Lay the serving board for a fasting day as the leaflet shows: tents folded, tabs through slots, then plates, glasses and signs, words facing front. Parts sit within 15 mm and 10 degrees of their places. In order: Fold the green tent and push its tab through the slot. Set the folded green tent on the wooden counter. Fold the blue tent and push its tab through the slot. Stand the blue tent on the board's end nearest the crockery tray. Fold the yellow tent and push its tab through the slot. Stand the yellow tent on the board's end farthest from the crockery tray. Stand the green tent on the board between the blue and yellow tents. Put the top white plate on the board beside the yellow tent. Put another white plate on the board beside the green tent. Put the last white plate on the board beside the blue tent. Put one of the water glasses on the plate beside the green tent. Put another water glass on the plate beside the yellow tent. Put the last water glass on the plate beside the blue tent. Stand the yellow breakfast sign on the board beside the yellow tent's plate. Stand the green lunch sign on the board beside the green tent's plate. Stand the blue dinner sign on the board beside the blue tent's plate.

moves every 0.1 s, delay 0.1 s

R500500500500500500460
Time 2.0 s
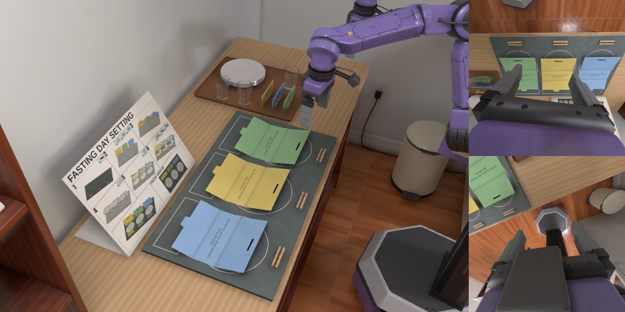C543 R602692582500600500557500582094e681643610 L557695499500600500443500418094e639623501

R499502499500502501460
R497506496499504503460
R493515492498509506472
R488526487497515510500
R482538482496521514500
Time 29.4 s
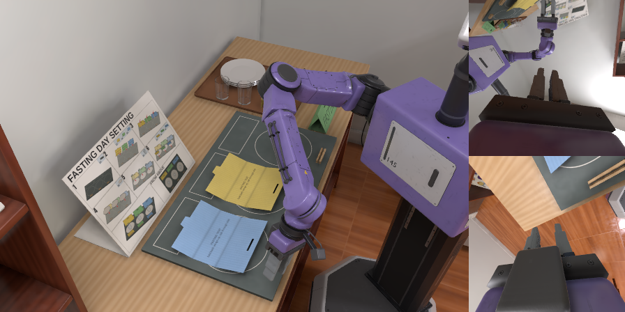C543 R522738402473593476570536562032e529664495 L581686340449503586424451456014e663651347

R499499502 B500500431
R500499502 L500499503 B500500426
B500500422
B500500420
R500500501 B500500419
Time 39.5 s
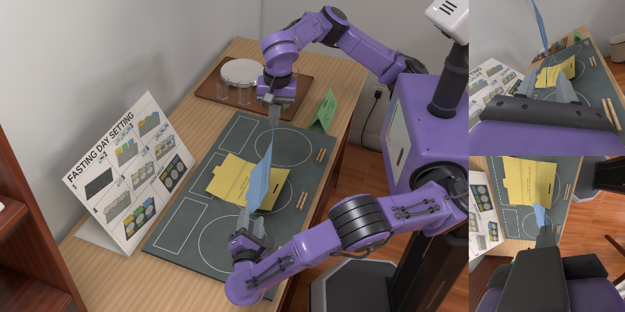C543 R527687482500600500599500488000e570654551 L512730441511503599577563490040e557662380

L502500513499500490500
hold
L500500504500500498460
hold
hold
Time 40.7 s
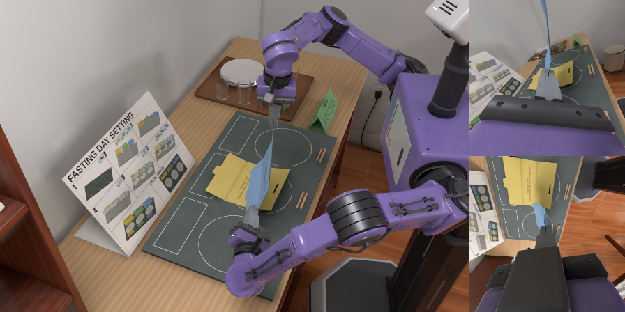C543 R527688482500600500599500488000e569653551 L512730445511503599582556489000e556661382

L483488502504501538500e499499504
L481484503504501547500e498498506
L480480503505502553500e499496506
L481476503505502557500e501494504
L484473502505502558500e503491502
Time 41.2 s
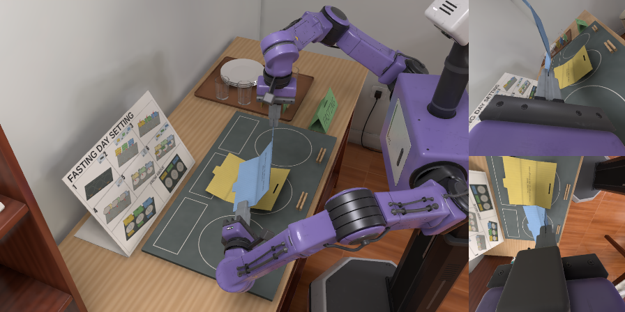C543 R527688482500600500599500489000e570654551 L506725446511503599545589492000e555661383

L488472502506502559500e505489501
L492471502506502559500e506488500
L495471502506502559500e508486500
L498472502506502559500e509485499
L502473501506502559500e511483498
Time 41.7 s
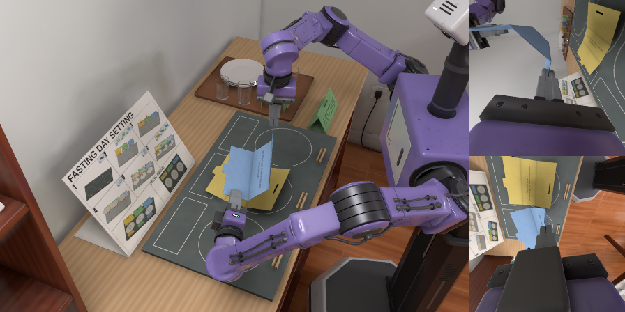C543 R527687482500600500599500488000e570654551 L501716447511503599474597500000e557657384

L505474501506502559500e512483497
L508475500506502559500e513483497
L510477500506502559500e514483497
L512480500506502560500e515483496
L514483500506502559500e514484496
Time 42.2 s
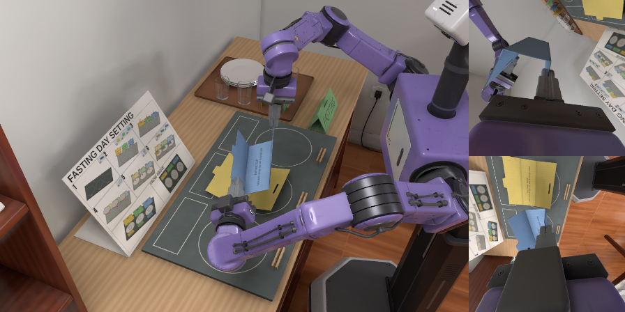C543 R527688482500600500599500489000e570654551 L503704447511503599409540509000e562650383

L515485500505502559500e514485496
L516488499505502558500e514486496
L516491499505502556500e513488497
L514494499505502550500
L511496500504502543500
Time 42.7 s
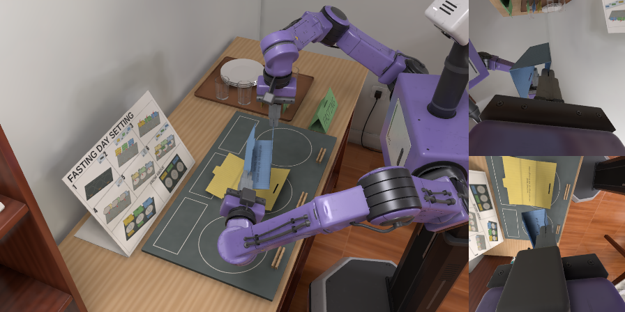C543 R527688482500600500599500489000e570654551 L508699447511503599406469511000e567645381

L508498500503501531500
L505499500502501521500
L503499500501500512500
hold
hold
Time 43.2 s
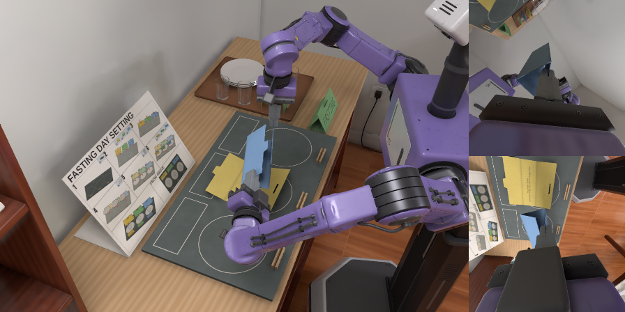C543 R527688482500600500599500489000e570654551 L512698447511503599433426510000e569643380

hold
hold
L501499500500500502500
L502498500500500503500
L503496500500500505500
L503495501500500507500
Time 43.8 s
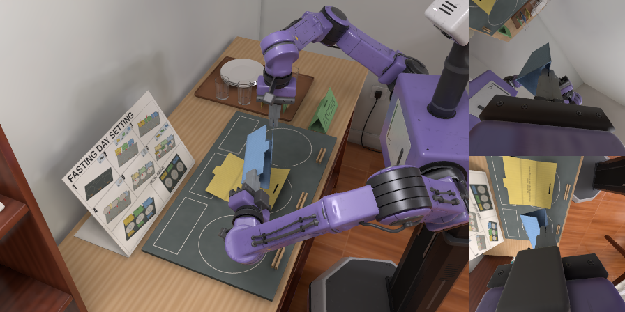C543 R527688482500600500599500489000e570654551 L512697446511503599435424509000e570643380

L504494501500500508500e504494502
L504493500501500509500e505494502
L505493500501500509500
L505493500501500508500
R500500500500501500500 L506493500500500508500
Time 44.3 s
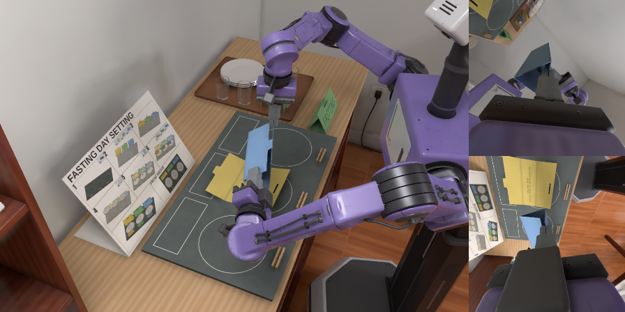C543 R527688482500600500599500489000e570654551 L513695446511503599444418509000e572641380

L505493500500500507500
L505495500500500506500
L503497501500500504500
L502498501500500503500
hold
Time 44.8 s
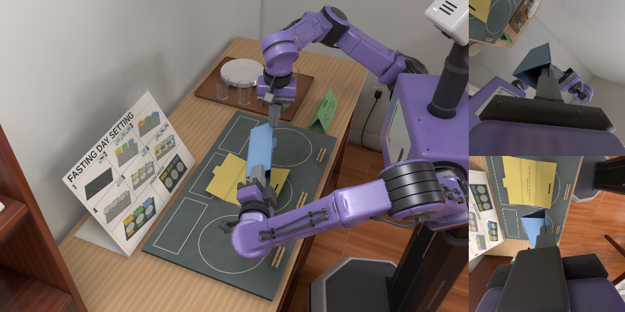C543 R527688482500600500599500489000e570654551 L515693446511503599452413508000e574639379

hold
hold
R500500500500501500520
hold
hold
hold
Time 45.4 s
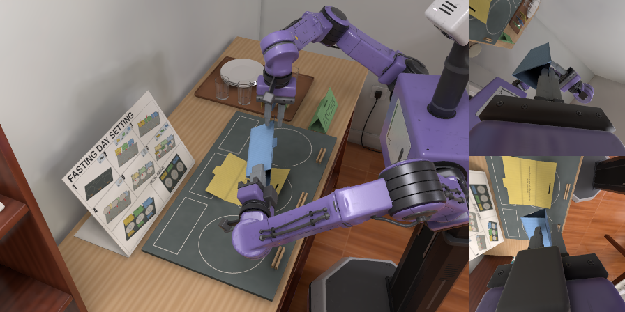C543 R527688482500600499599500488020e570654551 L516693446511504599453412508000e574639379

hold
R500496500500500498500 L500500500500500498500
R499492499500499496500 L501501500500500495500
R498486497500499495500 L502502499499500490500
R497484493 L503504499499499485500
R497487486499500502500 L503504499498499481500
R498493480499500508514 L504504499498499478500e499499501
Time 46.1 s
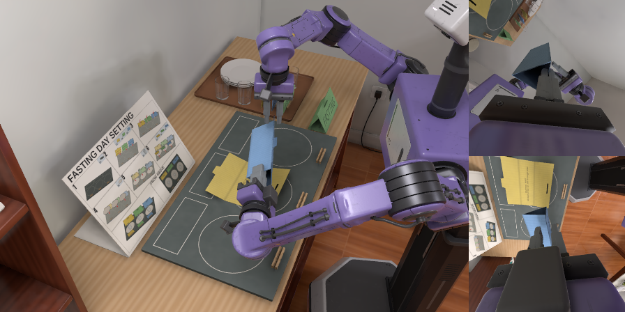C543 R526684481505600499599495489020e570652548 L516693446511503599445417509000e574639379

R499498474500500514500 L505504500498499477500e499499502
R500500472500500518500 L505505500498499477500e500499502
R501500470501500521500 L505505500498499478500e500500501
R501500471500500522500 L505503499498500480500
R500501475500500520500 L504502499498500484500
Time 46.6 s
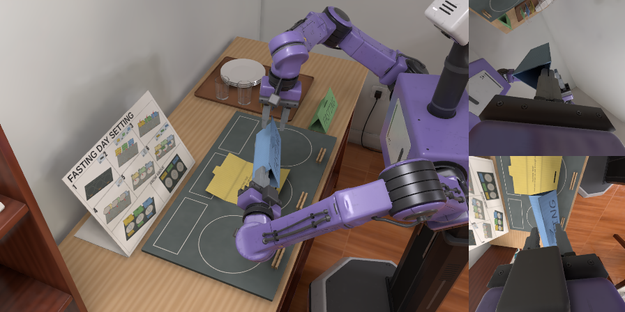C543 R525683473490600500599509489034e570651544 L517695446511503599425435510000e574639379

R499505481500500516500 L503501500499500488500
R497509488500500511500
R495513494
R495512498
R497510500
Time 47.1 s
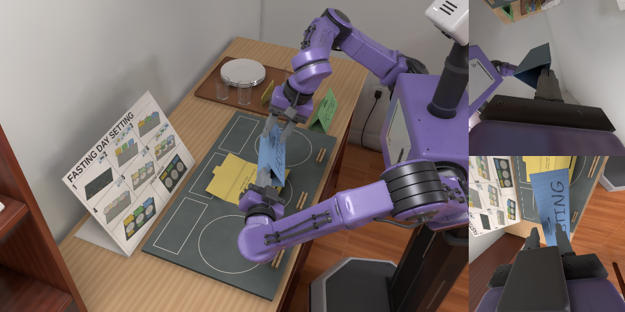C543 R525685464467594501594533489034e569651542 L519696446511503599414451511000e575639379

hold
R500503501
R500501500
hold
R499500500500500500478
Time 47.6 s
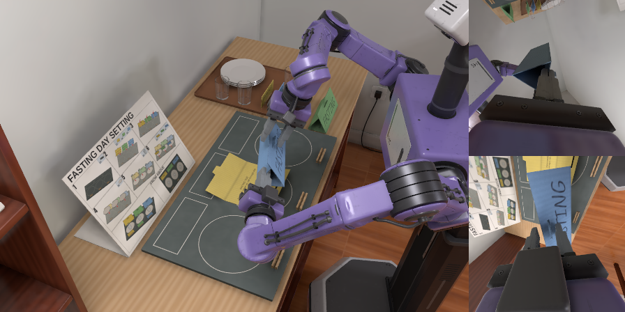C543 R524687465466594501594533489034e568652542 L519696446511503599414451511000e575639379

hold
hold
R500500500500500500497
L501500500
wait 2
L501500500500500500514
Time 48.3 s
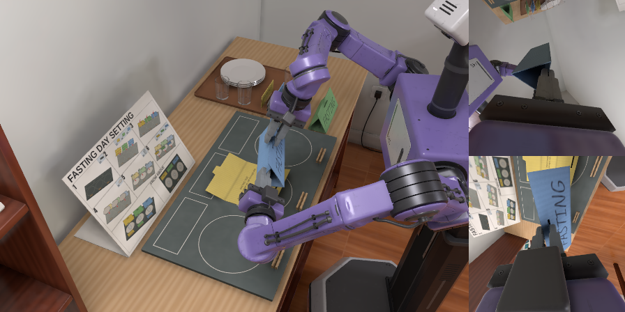C543 R524688464467594501594533489014e568652542 L518696446510503599413451511000e575639379

hold
hold
hold
L500500498
L499500494
L499500485
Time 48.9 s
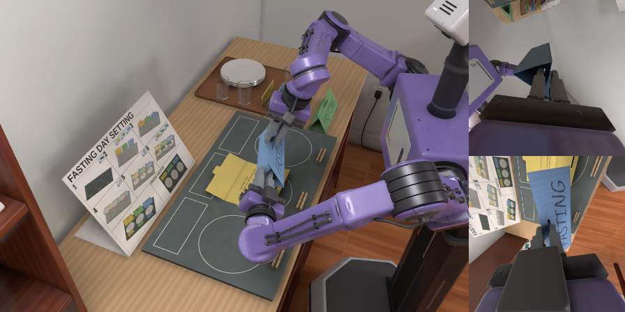C543 R524688464467594501594533489014e568653542 L519696446510503599413451511014e575639379

L498499475
R500501503 L497497463e506506485
R499503507500501500500 L496494454e508507482
R497509517500502500500e498508515 L495490446e511509478
R494515528500503500500e498512525 L494486440e513512474
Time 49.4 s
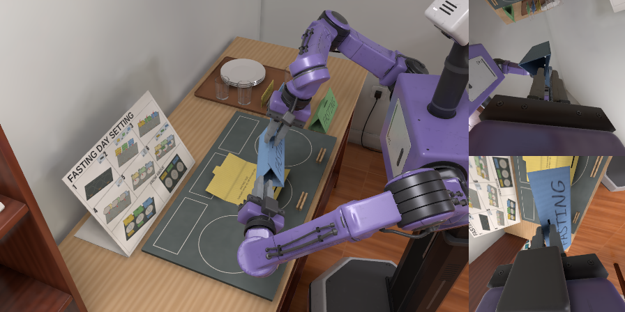C543 R524688465467594501594533489014e568653543 L518695437510503599413451511014e577640374

R492523541500504500500e499516536 L494484436e514515473
R490528552501504500500e503518545 L494482435e513517473
R489533559501505500500 L495484442
R488535563501505500500 L497487455
R488536564501506500500 L498492471
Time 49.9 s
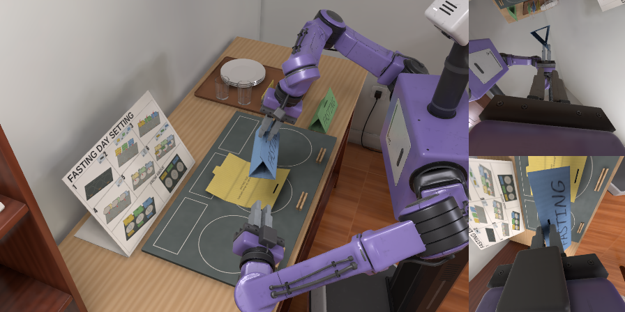C543 R520697481466594503593534484014e569659557 L515689411510503599413451510014e582646364

R488536564501506500500 L499495485500501500500
R488536564501506500500
R488536564501506500500 L500499499
R488535564501506500500
R489535564501505500500
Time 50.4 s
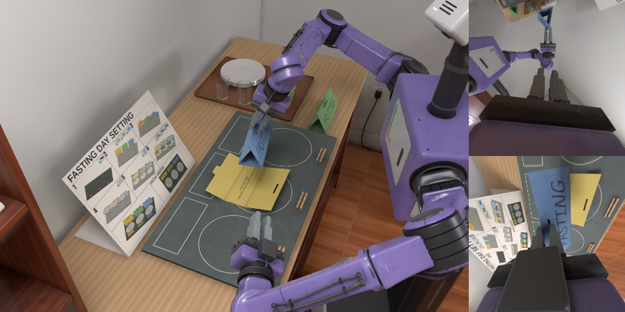C543 R516711506466594506591534477014e575668576 L514687404511503599413451511014e583649361

R488535564501505500500e524525534
R489536564501505500500
R488536564501506500500
R488535564501506501500
R488535564501506501500
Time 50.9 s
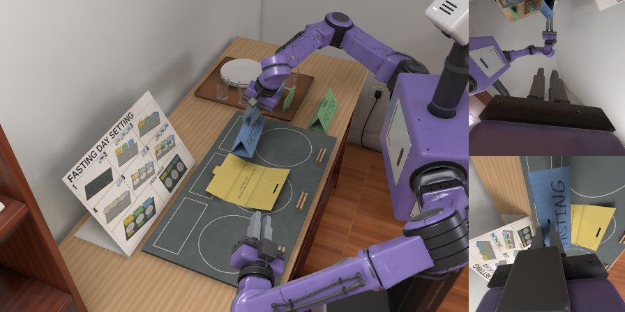C543 R511725531467594509589534471014e585677589 L514687404511503599413451511014e583649361

R488535563501506500500
R489535561501505500500
R490536555501505500500
R492535545501504501500
R494533533
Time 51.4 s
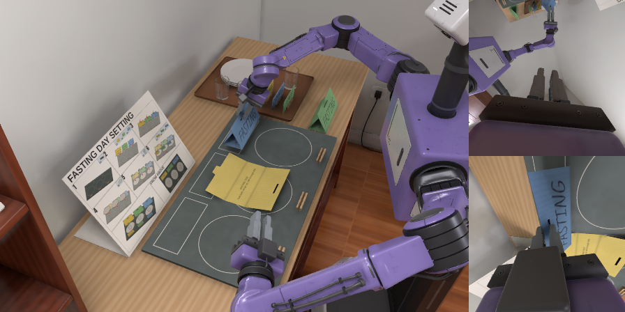C543 R507739556467594513587535464014e594683596 L514687404511503599413451511014e583649361

R496527521501502501500
R498521511
R500515504
R500509501
R500505500
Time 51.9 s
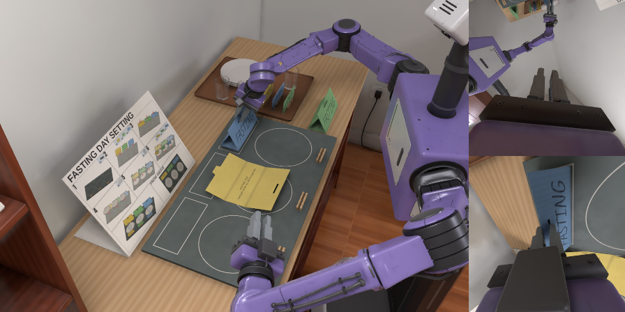C543 R505750565467593515585536462014e596687597 L514687404511503599413451511014e583649361

hold
R500501500500500500518
hold
hold
hold
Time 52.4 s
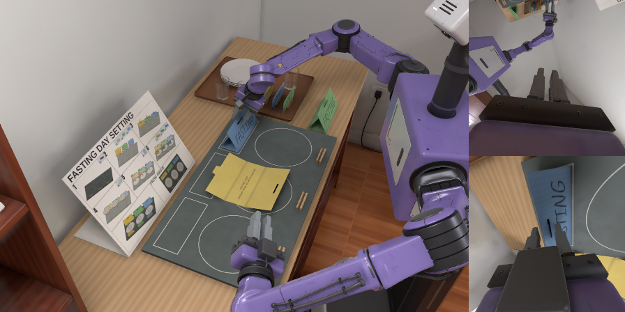C543 R505751565467593515585536462032e596687597 L514687404511503599413451511014e583649361

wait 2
R502496499
R504491499
R507482498
R508477497e506495503
R508476496e506495503
R507481497e504497502
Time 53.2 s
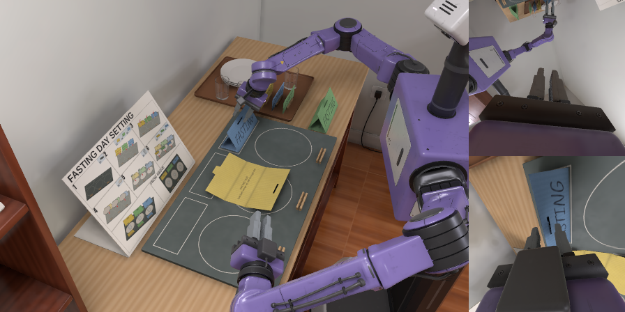C543 R507747564467593515585536462032e597686598 L514687404511503599413451511014e583649361

R504488498
R502494499
hold
hold
hold
L501501501499500499500
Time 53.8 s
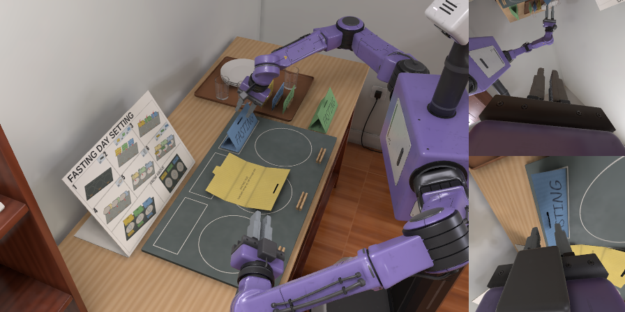C543 R509742564467593515585536462032e599685599 L514687404511503599413451511014e583649361

L502504504497502497500
L505508509494504493500
L509513515490507489500e495496507
L513519519485509485500e494495509
L517526523480511481500e492495510
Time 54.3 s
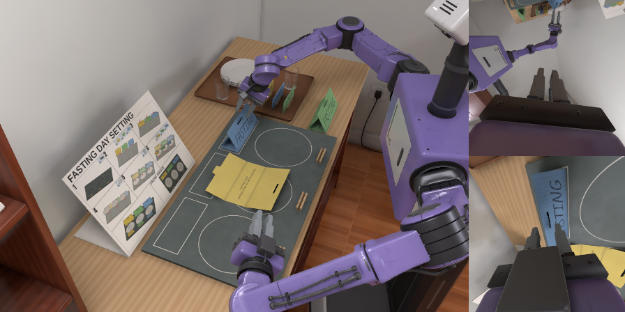C543 R509742563467593515585536462032e599685599 L516690407516509598411459519014e582648362

L521532524475513477500e489493514
L525537525469514475500e487492517
L528542523463515473500e485492520
L531546521457515473500e484492523
L533549516451514474500e482492526
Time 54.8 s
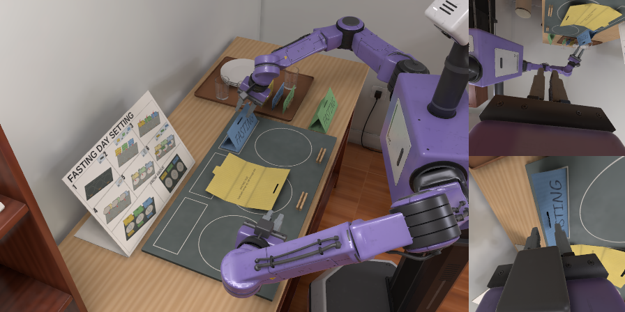C543 R509742563467593515585536462032e598685599 L525703416541536584410501543014e578645367

L533551509446513478500e482492529
L531551502442513483500e481493532
L526550496438512489500e480494535
L519548491436512496500e479496537
L510544488436512505500e479497539
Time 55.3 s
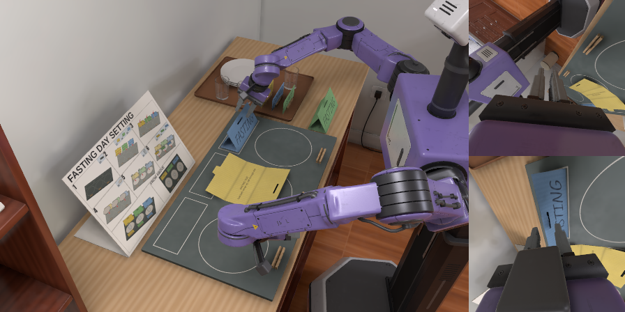C543 R509742563467593515585536462032e598685599 L537722419565566539424552538014e571642379

L501541488438513514500e480499540
L490536492442514524500e481501541
L480532500449515532500e482504542
L471528511458517539500e483506543
L466525524468519544500e485507543
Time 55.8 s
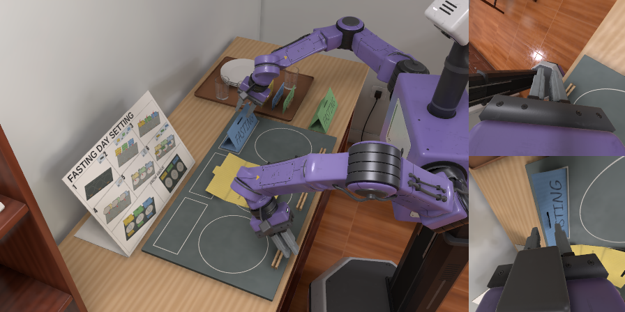C543 R509742564467593515585536462032e598685599 L537738415550579465416554503014e563642395

L464523539478522548500e486509542
L466521555489523548500e488511541
L471520571500525547500e490512540
L480518584510525543500e492513538
L491517594519525538500e494513536
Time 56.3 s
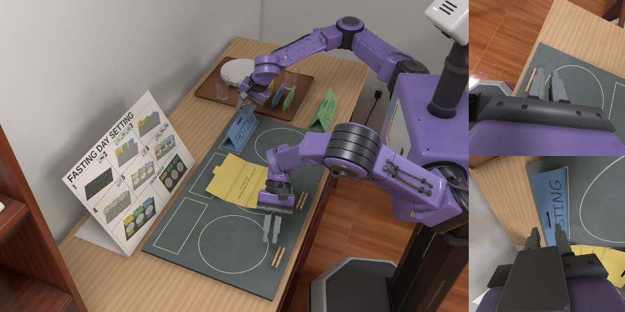C543 R509742564467593515585536462032e598685599 L523748434478575437403491523014e557646412

L503515599525525531500e495513534
L515513600529524525500e497513531
L526511598531523519500e498513529
L535508593532521513500e499513526
L541505585531520508500e499512522
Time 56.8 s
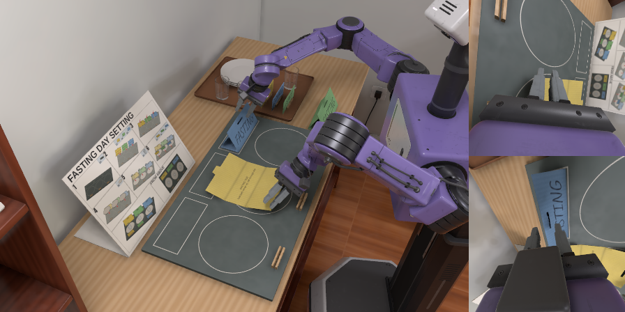C543 R509742564467593515585536462032e598685599 L527754472435572478426445539014e556652427

L543502575529518504500e500511519
L543500564526515501500e500510516
L539498552522513499500
L534498541517510498500
L525498529513508498500
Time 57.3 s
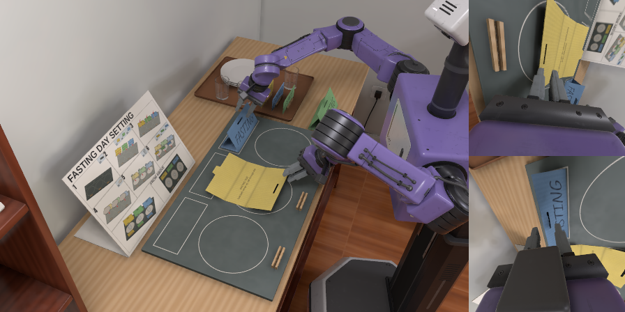C543 R509742564467593515585536462032e598685599 L544755499432570519436430531014e556656435

L516498518
L508499508
hold
hold
L500500500
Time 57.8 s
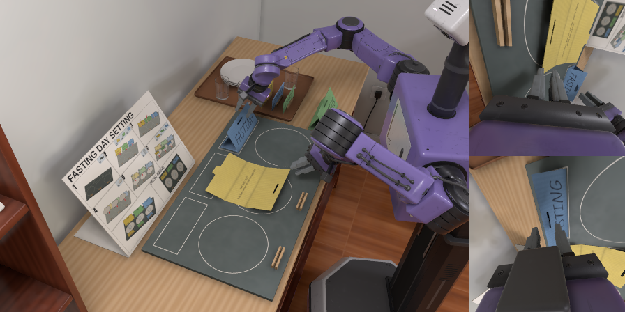C543 R509742564467593515585536462032e599685599 L549754505434570528436428528014e556658437

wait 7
L499504500501500500512
L496508501
L491517503
L486523505
L482522507
L481516508
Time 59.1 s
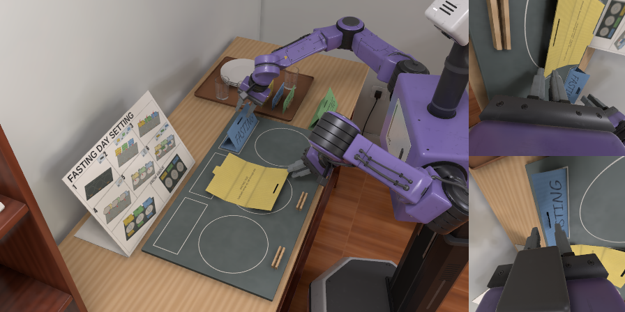C543 R509742564467593515585536462032e599685599 L546760507434569529436428527023e555660438

L482505508
L484495507
L486486506
L488482505
L491483503
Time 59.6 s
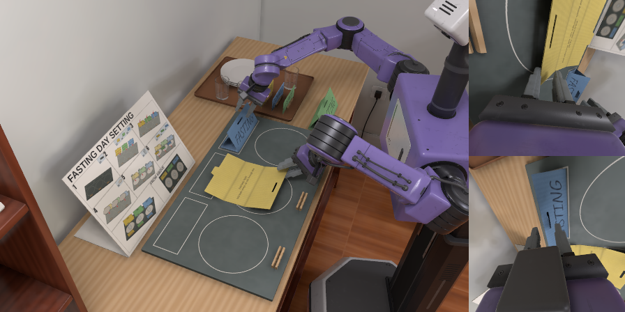C543 R509742564467593515585536462032e599685599 L540760510434569529436428527026e554663439

L494488502
L497492501e499497495
Le498500496
L500498500
hold
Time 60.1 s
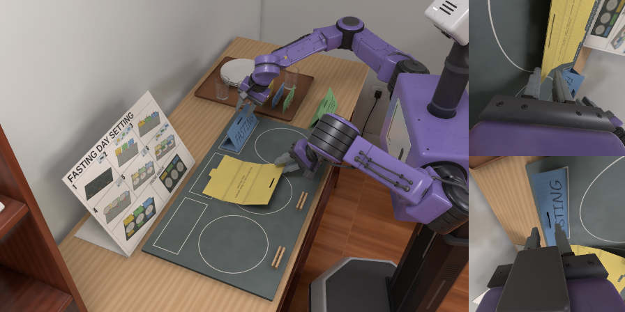C543 R509742564467593515585536462032e599685599 L538756510434569529436428527026e554660436

hold
L500500500500500500474
hold
hold
hold
